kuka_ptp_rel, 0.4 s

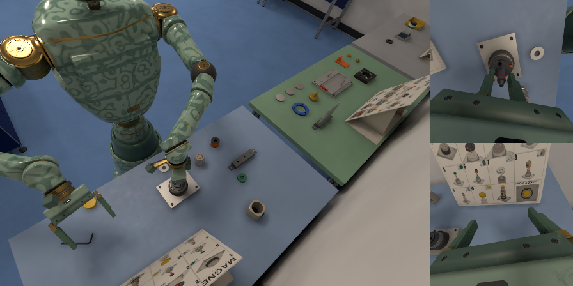R joints 69 73 -81 118 39 -48 -103, 550 -324 158, 81 13 -57, 15 -99 0, 110. L joints 90 -2 -96 57 118 -99 152, 536 -26 105, 0 0 -100, -89 45 0, 29. Torso joints 370. Base. Camera 846 -204 855, -38 42 -82, 63 77 10

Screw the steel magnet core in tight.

L: PTP_REL {A1 -0.02, A2 -0.12, A3 0.00, A4 -0.14, A5 0.03, A6 -0.15, A7 0.10}
L: GRIP(0.0)
